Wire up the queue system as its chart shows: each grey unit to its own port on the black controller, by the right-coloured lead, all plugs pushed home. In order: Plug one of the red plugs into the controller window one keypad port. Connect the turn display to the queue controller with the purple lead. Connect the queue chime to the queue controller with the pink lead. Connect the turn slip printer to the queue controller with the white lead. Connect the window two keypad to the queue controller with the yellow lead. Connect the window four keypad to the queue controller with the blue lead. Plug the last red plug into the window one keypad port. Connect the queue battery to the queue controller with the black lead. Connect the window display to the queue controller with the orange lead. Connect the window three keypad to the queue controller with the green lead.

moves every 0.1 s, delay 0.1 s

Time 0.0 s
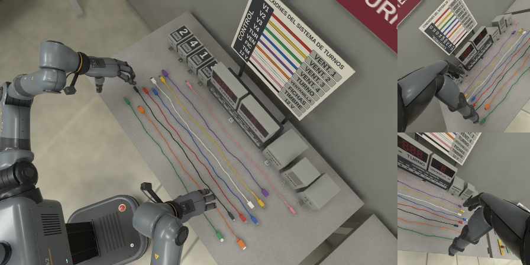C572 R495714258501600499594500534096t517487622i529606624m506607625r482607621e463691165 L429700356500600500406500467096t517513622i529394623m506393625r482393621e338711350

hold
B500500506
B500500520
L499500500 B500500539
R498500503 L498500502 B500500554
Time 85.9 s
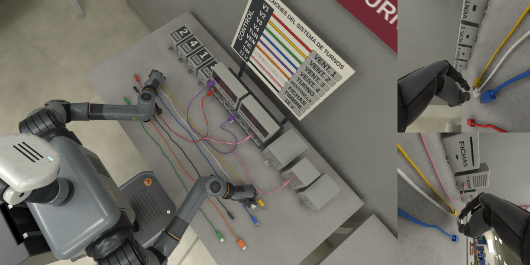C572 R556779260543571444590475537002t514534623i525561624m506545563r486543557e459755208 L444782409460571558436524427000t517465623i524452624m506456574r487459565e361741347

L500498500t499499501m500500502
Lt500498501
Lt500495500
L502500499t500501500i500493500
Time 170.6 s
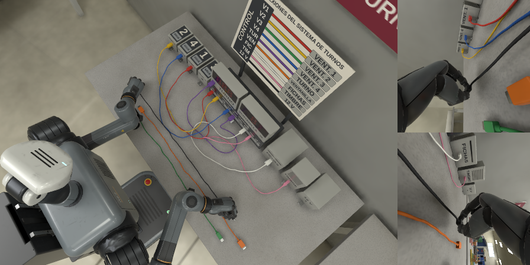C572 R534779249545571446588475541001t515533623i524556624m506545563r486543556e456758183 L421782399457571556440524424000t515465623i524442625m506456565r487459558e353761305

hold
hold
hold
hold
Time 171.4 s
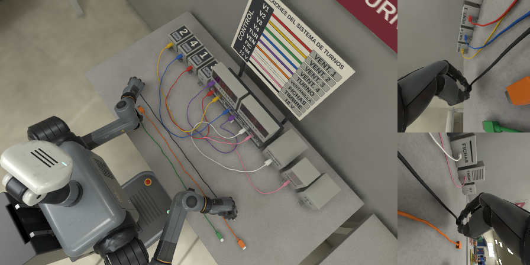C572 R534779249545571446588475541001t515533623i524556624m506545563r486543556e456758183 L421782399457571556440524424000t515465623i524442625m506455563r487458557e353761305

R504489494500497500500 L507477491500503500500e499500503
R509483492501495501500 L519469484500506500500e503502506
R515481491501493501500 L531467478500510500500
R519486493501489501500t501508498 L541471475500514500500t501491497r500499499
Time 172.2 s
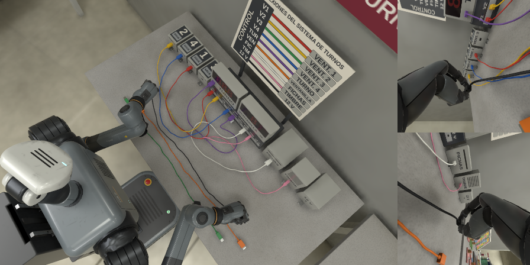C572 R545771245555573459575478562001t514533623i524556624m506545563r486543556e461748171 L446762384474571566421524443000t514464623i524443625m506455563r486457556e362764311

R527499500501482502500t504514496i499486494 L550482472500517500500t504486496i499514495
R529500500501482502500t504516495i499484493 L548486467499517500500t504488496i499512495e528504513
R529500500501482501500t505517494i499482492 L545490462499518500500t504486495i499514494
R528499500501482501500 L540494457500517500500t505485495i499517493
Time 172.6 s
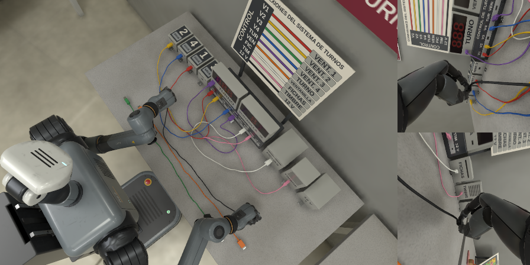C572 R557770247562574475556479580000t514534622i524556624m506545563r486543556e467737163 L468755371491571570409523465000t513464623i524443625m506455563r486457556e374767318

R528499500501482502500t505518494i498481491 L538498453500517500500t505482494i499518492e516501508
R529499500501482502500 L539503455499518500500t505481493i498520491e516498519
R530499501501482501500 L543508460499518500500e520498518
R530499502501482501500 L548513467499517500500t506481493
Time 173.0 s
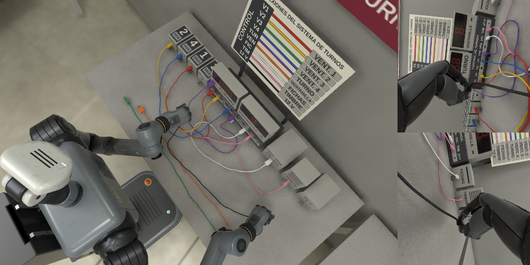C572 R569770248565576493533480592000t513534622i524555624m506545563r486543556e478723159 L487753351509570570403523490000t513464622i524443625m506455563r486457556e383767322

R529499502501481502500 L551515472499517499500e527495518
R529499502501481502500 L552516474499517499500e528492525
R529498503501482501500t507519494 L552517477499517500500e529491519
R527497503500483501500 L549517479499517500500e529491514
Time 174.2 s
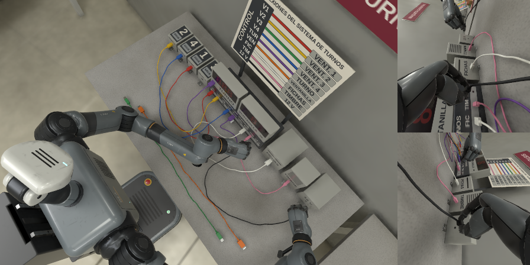C572 R602772254555574539467477591000t513535623i524555624m506545563r486543556e513707181 L552773322551571548419521555000t512463622i524443625m506455563r486457556e426748343

R502499503t506507498i499492497 L507501506
R500499501 L502501503t508484495i498517493
L501500501499500500500t508490498i499511496
R500501500 L500500501t508492498i499509497
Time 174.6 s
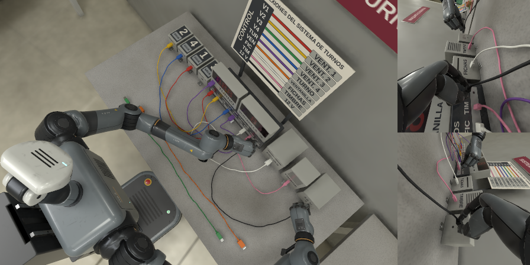C572 R604772256556572541463476590001t516533623i524556625m506545563r486543556e514710184 L557775324553571546421522557000t513463622i524443625m506455563r486457556e429746344

hold
Lt504490497
R500499500 Lt502490497
hold
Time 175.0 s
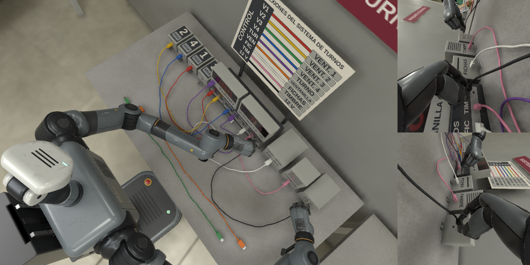C572 R604773256556572541464476590001t516533623i524556625m506545563r486543556e514710184 L557775325553572545421523557000t517465623i524442625m506455563r486457556e429746344

hold
R500501500 L500501500
R500506501 L499505500500502500500
R500511501 L499509501500504500500
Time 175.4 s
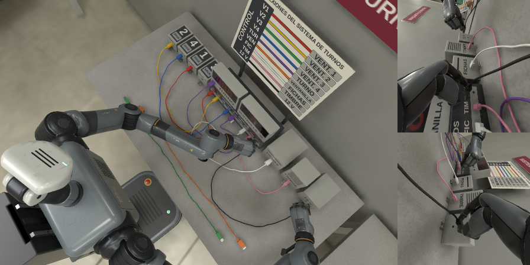C572 R604773256556572541464476590001t516533623i524556625m506545563r486543556e514710184 L557775325553572545421523557000t516465623i524442625m506455563r486457556e429746344

R501513501 L499512502500505500500
R502513501t501509498 L500511501500505500500
R502510502 L501509501500504500500
R501506502 L502505501
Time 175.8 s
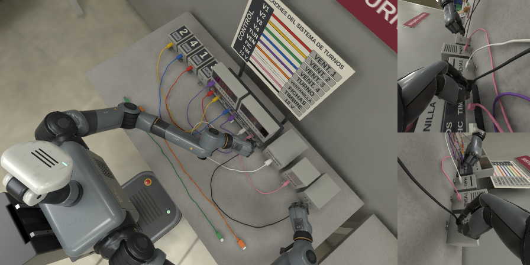C572 R605778256556572542464476590001t516533623i524556625m506545563r486543556e515714187 L557779325556572542425523562000t516465623i524442625m506455563r486457556e428746345

R501503503 L503503501500501500500t501491497
R502502504 L504501501
R502500503 L503501501
hold
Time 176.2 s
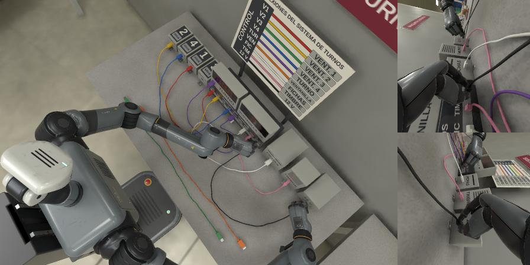C572 R605780258556572541464476590001t515533623i524556625m506545563r486543556e515716189 L559781325557571541426523564000t515465623i524442625m506455563r486457556e429745345

hold
hold
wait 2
R500501501 L501500501500499500500
R501502502 L502501501500498500500
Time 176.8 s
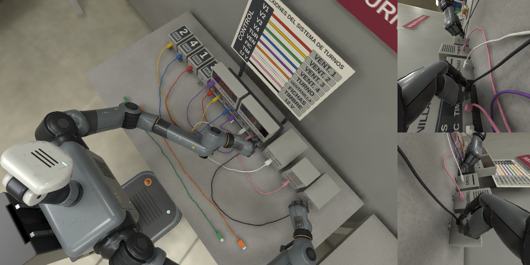C572 R606780258556572541464476590001t515533623i524556625m506545563r486543556e516716189 L559781325557571541426523564000t515465623i524442625m506455563r486457556e430745345

R501502502 L503501500499498500500
R501501502 L504501501
R502500501 L503500502
R502500501 L502500502
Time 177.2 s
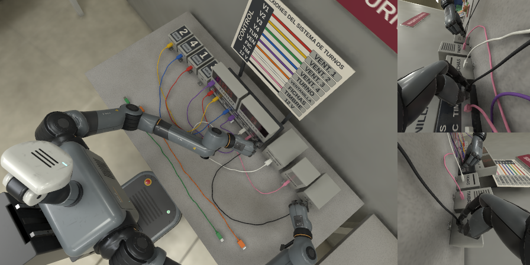C572 R606781259556572541464476590001t515533623i524556625m506545563r486543556e516716190 L560782326556572541425523562000t515465623i524442625m506455563r486457556e431745343

R501500502 L502500502
R502500502 L503500502
R503501502 L503501503t503489497i499512496
R503501503 L503501503501499500500t503486496i499514495
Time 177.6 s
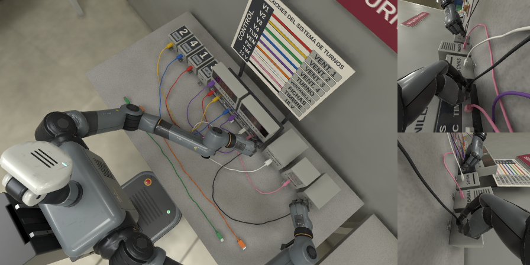C572 R607781259556572541464476590001t515533623i524556624m506545563r486543556e516717191 L561782326556572541425523562000t515465623i524443625m506455563r486457556e431745343

Rt503511497i499490496 L503502503t503484495i499515494
Rt503513496i499488495 Lt503482494i499517493
Rt504515495i499486494 Lt504480493i499519492
Rt504517494i499484493 Lt504479492i498519491
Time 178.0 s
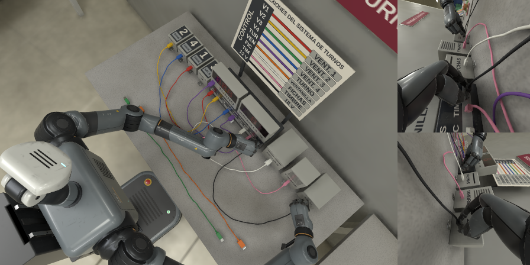C572 R607781259556572541464476590001t515533623i524555624m506545563r486543556e517717192 L561782326556571542424523562000t515465623i524444625m506455563r486457556e432745342

Rt504519494i499482492 L502501502
Rt504519493i499481491
hold
hold
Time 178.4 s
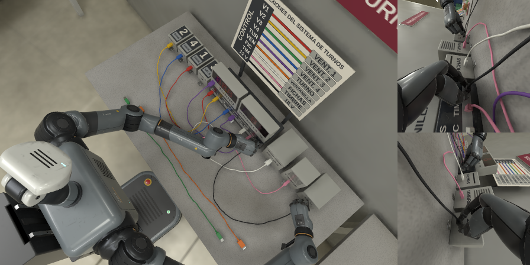C572 R607781259556572541464476590000t514534623i524555624m506545563r486543556e517717192 L561782326556571542424523561000t513464623i524444625m506455563r486457556e432745342

R504501502501499500500 L503502503501499498500
R505502503 L504503503502498497500
R506502504 L505504505
R507503505 L507504506
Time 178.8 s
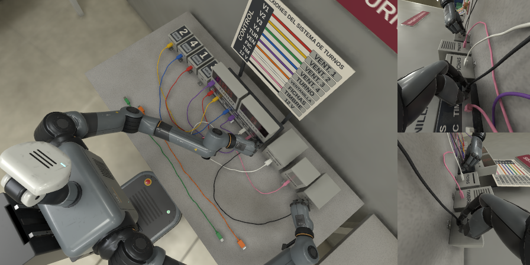C572 R607781259556571542463476590000t514534623i524555624m506545563r486543556e517718193 L561782326557570544424524561000t513464623i524444625m506455563r486457556e431746340

R507503505500501499500 L508504507500499500500
R508503506 L508505508500498500500
R509504506500501500500 L508505508
R508504507 L508505507t507480493
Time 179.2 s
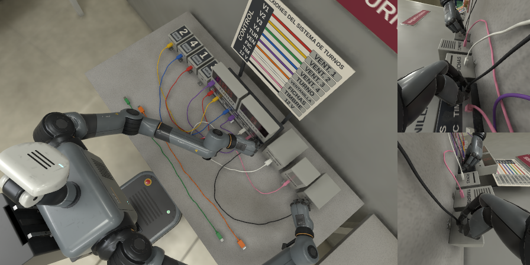C572 R608781260556571542463476590000t514534623i524554624m506545563r486543556e517719195 L562782327557569545423524560000t513465623i524445625m506455563r486457556e432746338

R508504508500501500500 L507505508500499500500
R509504508
R509502507500500500500 L507505508500501500500
R509502506500499500500 L507504508
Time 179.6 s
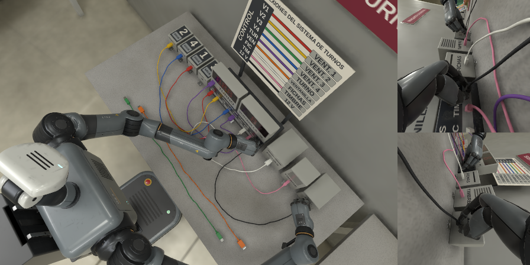C572 R608781260557571541464476590000t514533623i524554624m506545563r486543556e518719195 L563782327556569546423524559000t514465623i524445625m506455563r486457556e433746338

R507502505 L507504508500501501500
L507504508t504480493i498519491
R507502504 L507504507
hold
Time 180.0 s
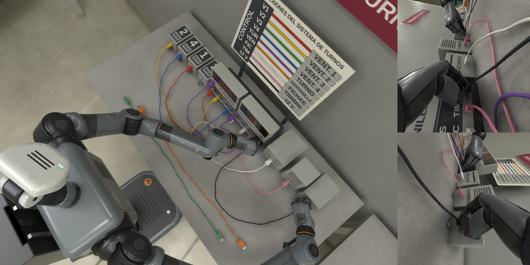C572 R609781261556571542463476590000t514533623i524554624m506545563r486543556e518719196 L563782327557569545423524560000t515466623i524444625m506455563r486457556e433746339

R506502504t503515496i499487495 Lt503484495i499515494
R504502503t501505499i500495499 L504502505t501495499i500505498
R502501502t500499500i500501500 L502501502t500501500i500499500
R500500501t500499500 L501500501t500501500i500499500
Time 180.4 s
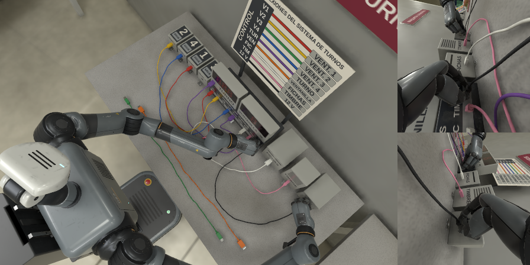C572 R609781261556571542463476590001t514532623i524555624m506545563r486543556e518719196 L563782327556569545423524560000t515466623i524444625m506455563r486457556e433746339

R500499500t500499500i500502500 L500498500t500502500i500498500
R498494498t500498500i500502500 L498494499t500502500i500498500
R497488497t501495500i501508500m500500502r500499502 L497488498t501505500i501493500m500500502r500501502
R495484496t502489500i501514500m500500506r500499505 L492482495t501510500i501487499m500500506r500501505
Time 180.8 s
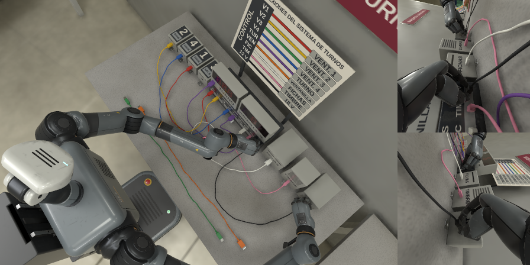C572 R609779261556571542463476590005t514530623i524557624m506545563r486543556e517717193 L563780327556569545423524560004t515469623i525441625m506455563r486457556e432746340

R493483494500501500500i501514500r500497506 L485478492t501511500i501486500r500503507
R485485488500504500500i501510501m500500506r500498506 L469481487500497500500t501508500i501491500m500500506r500502507
R475487482501507500500t501498501m500500505r500499505 L453486484500493500500t501504500m500500505r500501505
R466491478501510500500m500499505r500500504 L443488490500488499500m500501505r500500503
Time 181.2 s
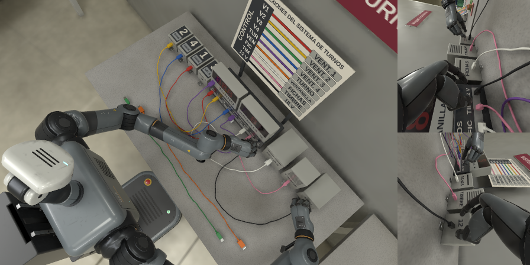C572 R604773257558571540467476591022t516520623i526572625m506545570r487540563e514711185 L553772322555569546422524558021t516479623i526427625m506456570r487460564e427748344

R463494478501512500500t501500500m500499504 L440489499500484499500r500500502e459522496
R468497484500514500500e470482468 L444491509499483500500m500500502
R475501490500515500500e470497474 L450493515499483500500
R475504491499517501500 L451494518500482500500
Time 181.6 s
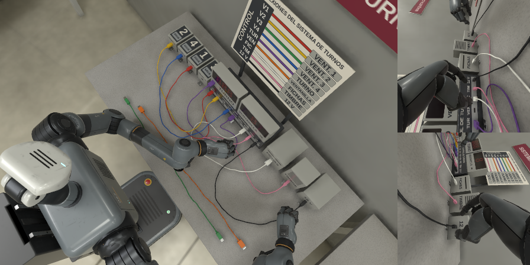C572 R589770248565571528485475596022t517520623i526573625m506544574r487540566e501702168 L528768323545569556412525540022t516480623i526427625m506456574r487460566e409757343

R473504487499520501500 L447493518500480501500
R472501484500521500500 L443491518500479501500
R472500483500521500500 L442491519500479500500
R472501486499522500500 L443492520500479500500e467506491
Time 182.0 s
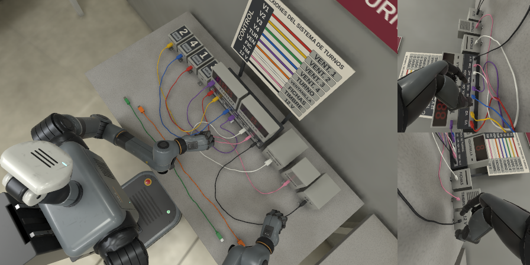C572 R578771243569571509513476596022t517519623i526573625m506544574r487540566e482717158 L504764331527570566404525513022t516480623i526427625m506456575r487460566e394762339

R473502488499522500500 L444493522500479501500e468503492
R473502489500521500500 L446494526500479501500e469501492
R472501489500521500500 L449495532500478500500e470499494
R472501489500521500500 L454497539500478500500
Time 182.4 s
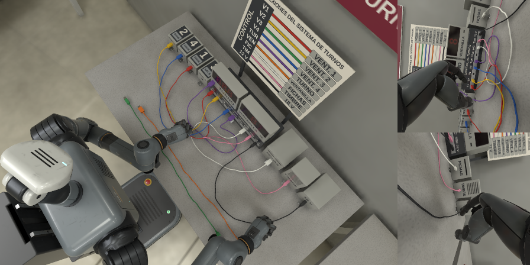C572 R566770235569571486543476587022t517519623i526573625m506544574r487540566e459739163 L479761341507570571404525484022t516480623i526427625m506456575r487460566e378763336

R473501490500521500500 L460500546500479501500
R474501491499521500500 L460504546500479501500
R474501491499521500500 L456508541500478501500e472493497
R475502492500521499500 L451512532500478500500
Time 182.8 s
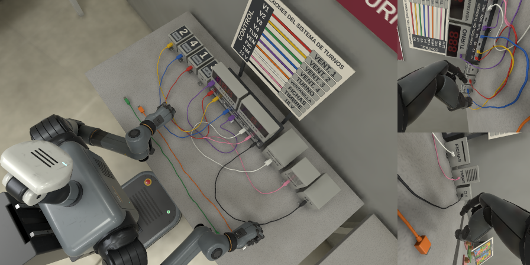C572 R555770228560571464568476569022t517519623i526573625m506544574r487540566e440752176 L460761359485571569414524456022t516480623i526427625m506456575r487460566e366762334

R478503493500521499500 L447517523500479500500
R481507495500519500500e485509524 L448524516500480500500
R483512495500515500500e492502509 L454530512500481500500
R489516497499511500500e499499499 L469532507501486501500
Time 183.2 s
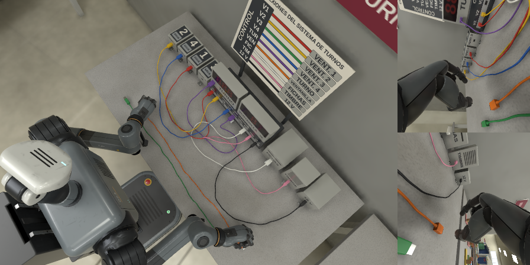C572 R545772223548571448586475545022t517519623i526573625m506544574r487540566e429757188 L437770368465571561431524432022t516480623i526427625m506456575r487460566e351757329

R496517500499507500500e504500498 L487530503501492501500
R500513502500504500500e504502501 L498522501500496501500
R501507501 L500511500
R500502501 L500503500
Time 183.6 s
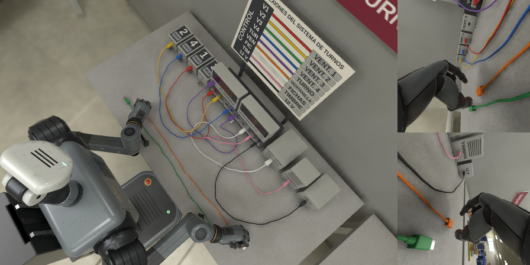C572 R543778222543571444590476537022t517519623i526573625m506544574r487540566e429757188 L431780369458571557439524425022t516480623i526427625m506456575r487460566e347756325

R499501501500500500500
L500500500
hold
R501500500
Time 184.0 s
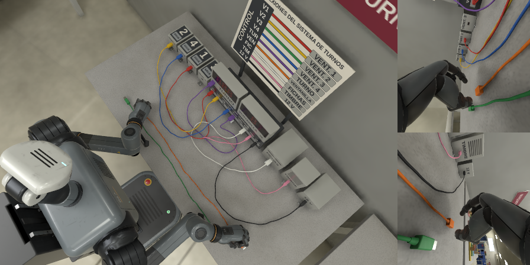C572 R543779222542571444590476537022t517519623i526573625m506544574r487540566e429757189 L431781369458571557439524425022t516480623i526427625m506456575r487460566e347756325

hold
hold
R500501500i500499500 L500501500
R501505500t500504500i499495500 L500506500t501495500i500504500
R501510499500499500500 L500511501500499500500
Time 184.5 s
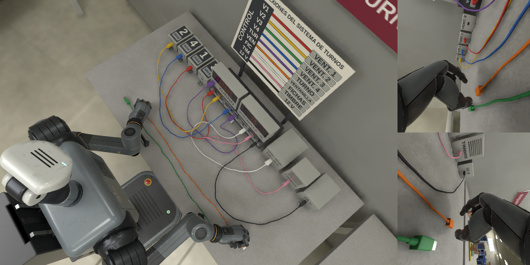C572 R543779222543571444590476537022t517519623i526573625m506544574r487540566e429757189 L431781369458571557439524425022t516480623i526427625m506456575r487460566e347756325

R501513499t500504500 L500515501i499504500
R501515499500499500500t500501500i500497499 L500516501t500498500
R500513500t500507499i499492498m500500499r500500499 L500514500t500491498i499509498m500500498r500499498
R500510500t500499500i500499500m500500501r500500501 L500510500t500499500i500501500m500500501r500499500
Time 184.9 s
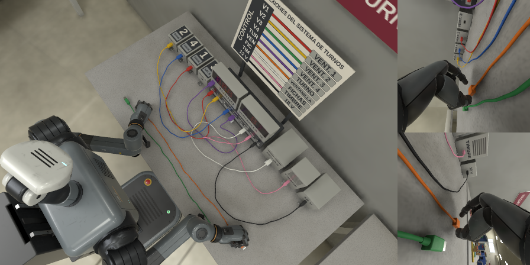C572 R543784222543571444589476538016t517523623i525568625m506544574r487540566e429757188 L431787370457571557440524424015t517476623i525431625m506456575r487460566e347756324

Rt501504499i500496499m500500499r500500499 L500506500t501493499i499507499m500500499r500500499
R500504500t502499501i500504501m500500501r500500501 L500504500t502504501i501496501m500500501r500500501
Lt502506502
Rt503497502 Lt503507502r500500501
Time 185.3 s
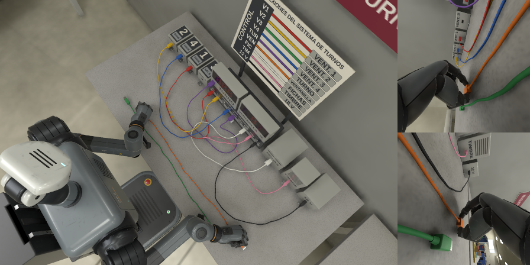C572 R543786222544571444589475538010t514527622i525564624m506544574r487540566e429757189 L431789369457570557440524424007t515470622i525436624m506456574r487459566e348756324

Rt503500501i500498500 Lt503503502i500502501
R501503500t503504501i500496500 Lt503498501i500504500
R501503499500500500500t503505500i500495500 L499503501i500505500
Ri500496500 Lt502497501i499506500
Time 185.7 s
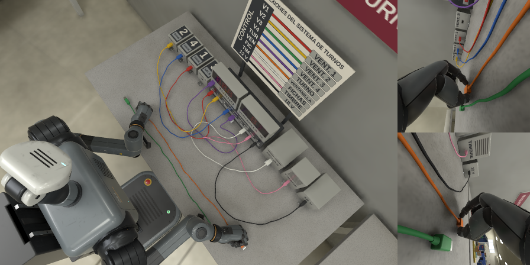C572 R543786222543571444589476538009t514528624i525564625m506544575r487540567e429757189 L431789369457571557440524424007t514470623i525436625m506456575r487459567e348757324

Rt503506500i500495500 Lt502501501i500501500
Rt503504499i500496499 Lt503492498i499509497m500500499r500500499
Rt504513497i499489496m500500497r500500498 Lt504484494i498516493m500500497r500500497
Rt505521493i499481492r500500497 Lt505477491i498522490
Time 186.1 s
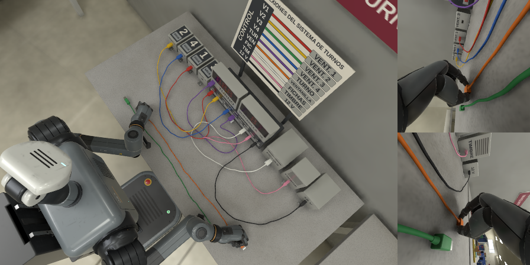C572 R543786222543570444589476538006t514530624i525562625m506544575r487540567e429757189 L431789369457571557440524424006t514469624i525437625m506456575r487459566e348757324

Rt505523492i498479491m500500497 Lt505479492i498520491m500500497r500500497
Rt505524492i498478491m500500497r500500497 Lt506478492i498521491m500500497r500500497
Rm500500497r500500497 Lm500500497
Rm500500497 Lm500500497r500500497
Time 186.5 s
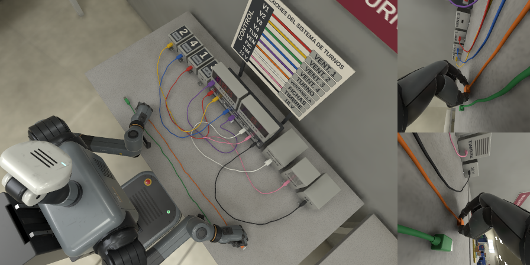C572 R543786222544570444589475538003t513532623i525560624m506544571r487540564e429757188 L431789370457571557440524424003t513467622i525439624m506456571r487459563e347756324

R500501500t507522492m500500497r500500497 L500501500
R500498500 L500498500m500500497r500500497
R500495500m500500497r500500497 L500494501
R500489500t507515495i499484493m500500497r500501497 L499489501t507482494i499518493m500500497r500499498
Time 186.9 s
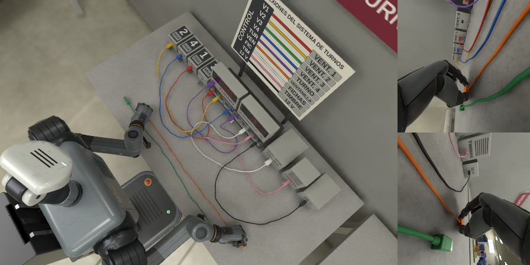C572 R543786222544571444589475538003t512533623i525560625m506544568r487540560e428757188 L431789370457571557440524424003t513467622i525439624m506456568r487459560e347756324

R500486500t506509498i499490496m500500497 L499486500t506488497i499511496m500500497r500499498e499498504
R500485500 L499486500t505491498i499509497e499498504
R501487500m500501498r500501499 L500487500m500499498r500499499e500500502
R501492500i499490497r500502499 L500492500
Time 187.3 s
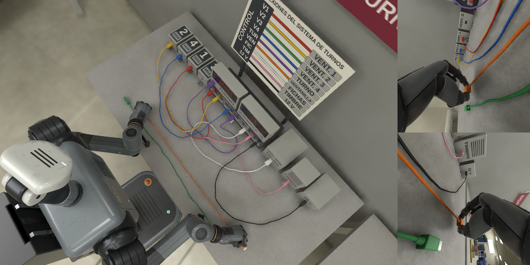C572 R543780222544571444589476538005t515531623i525561625m506544564r487541557e429757188 L431783370458571556439524424004t515468623i525438624m506456564r487458557e347756325

R500497500
hold
hold
R497492504500498500500 L502489496500502500500
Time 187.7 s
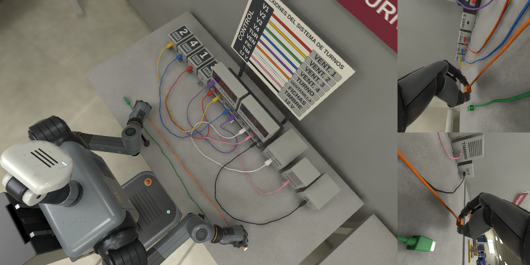C572 R543778222544571444589476538005t515531623i525561625m506545563r486543556e429757188 L431781370457571556439524424005t515468623i525438624m506455563r486458557e347756325

R494483509500496501500 L507477492500504500500
R494478519500492501500 L519468492500509500500
R496478529500487501500 L531465494500514500500
R500481538500482502500e520501490 L543468498500518500500e526506523
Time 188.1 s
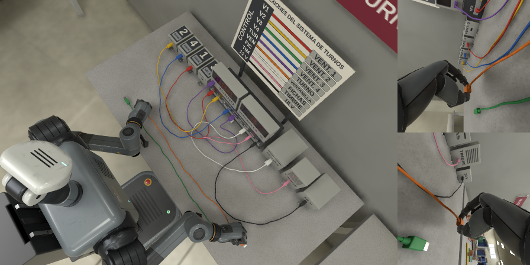C572 R541772226547571447586476544005t516531623i525561625m506545563r486543556e430757187 L435773367462571559434524429005t515468623i525438624m506455563r486458557e350757326

R503484544500478502500e528501488 L550472502501521500500t502488497i499510497r500499500
R504485547501476502500t502513496i499487495 L553474501501523500500t502486496i499512496
R504485548501476502500t502515495i499485494 L552477495500524500500t503484495i499515495
R505485549500475503500t503518494i499483493 L549483480500525500500t504482494i499518493
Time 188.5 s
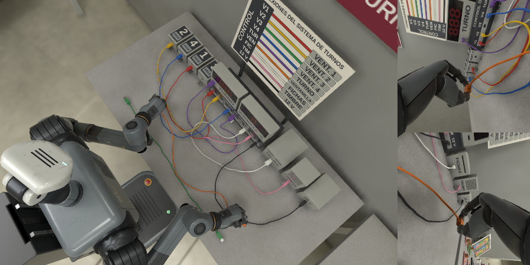C572 R542765245558572463570479569005t515531623i525561625m506545563r486543556e440757183 L456760367481570569416524452005t515468623i525438625m506455563r486457557e362759337

R505485549500475503500t504520493i499481492 L545491467500525500500t504480493i498520492
R505484549501475502500t505522492i498479491 L542498459500525500500t505478492i498521491e519500509
R506484549501476502500t505522492i498478491 L541502457500524500500e519499509
R506485550501476503500t506522492 L544508466500524500500e520497511
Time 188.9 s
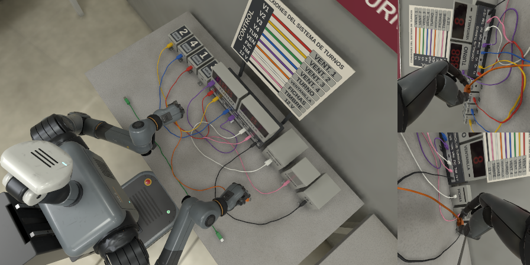C572 R544759268566574486541481589003t513533623i525561624m506545563r486543556e460757183 L478755355506570571404523486003t513467623i525439625m506455563r486457557e373760342

R506485550501475503500 L550514477500525500500i498521491
R507485550501475503500 L555519487500524500500
R507484549501475503500 L556521493499523500500
R507485548501475503500 L556522496499524500500
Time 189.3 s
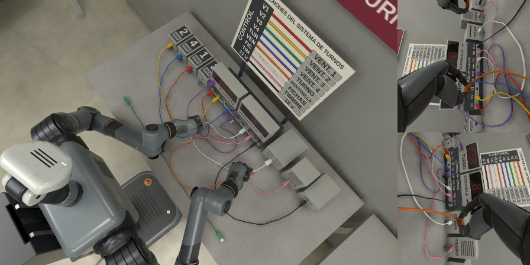C572 R546753290564577509507483598003t512533623i525560625m506545563r486543556e483753188 L500760344530569566405522520003t513466622i525439625m506455563r486457557e384758348

R508486547501476502500 L555522498499524500500
R511489543503480500500 L554521501499522500500
R514493536504484497500t508521493i498478490 L550519505499519500500
R516499525505489495500 L538514509499513500500
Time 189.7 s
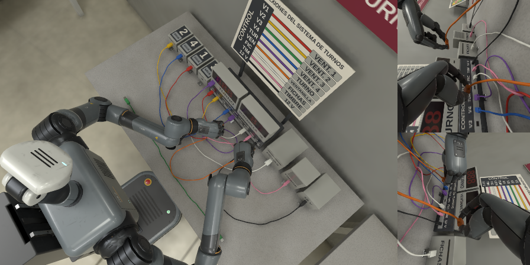C572 R550747311556578530474483595003t512533623i525560625m506545563r486543556e502744197 L525769343549570552416522550003t513466622i525439625m506455563r486457557e398752356

R515503515505494495500 L525508512499507500500
R510503507504497496500 L512504509
R504500503t508519494i499481492 L504502505500501500500
Rt507512497i499487495 Lt508482494i499519493
